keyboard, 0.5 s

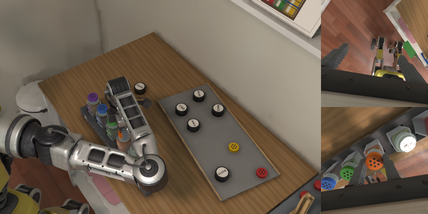R -129 1026 821, 0 100 0, 33 0 -94, 37. L -662 804 1087, 0 100 0, 95 0 -31, 110. Base. Camera 1973, 0 74 67, 100 0 0

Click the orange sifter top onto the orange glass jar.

R> f9 x10
